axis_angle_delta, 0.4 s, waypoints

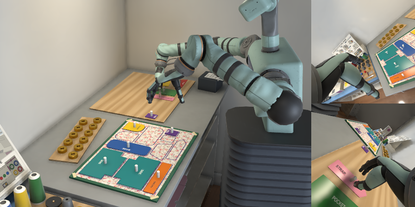R 520 -406 62, 0 1 -100, 22 98 1, 28, tips 12 19 105, 20 59 106, 5 59 106. L 418 373 373, 0 0 -100, -100 0 0, 81, tips 13 10 103, 18 -89 104, 3 -90 105. Base. Camera 327 1431 885, 10 -89 -44, -99 -12 0

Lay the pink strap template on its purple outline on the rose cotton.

right position: 0.0 -0.2 -0.1; rotation: -0.61 -0.30 0.73 0.8; thumb: 0.0 0.0 0.0; index: 0.0 0.0 0.0; middle: 0.0 0.0 0.0
left position: 0.0 0.0 0.0; rotation: -0.97 -0.25 0.03 0.1
base: 0.0 0.0 0.0
